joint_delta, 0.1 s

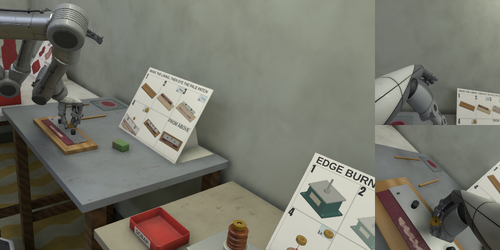R joints 88 50 -128 129 7 -50 115, 503 -88 43, -2 0 -100, 89 46 -1, 19, tips 15 31 134, 26 67 135, 6 67 135, -11 47 60. L joints 33 16 -11 133 19 -84 72, 638 111 347, 41 -73 -56, -91 -31 -26, 104, tips 9 10 133, 25 -112 135, 7 -113 135, -11 -113 131. Torso joints 773. Camera 199 -1450 558, 51 79 -34, 86 -51 9

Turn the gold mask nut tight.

R480435553536640257676485t501516496i498492498m500495498r500499500 L501500500499500500500500
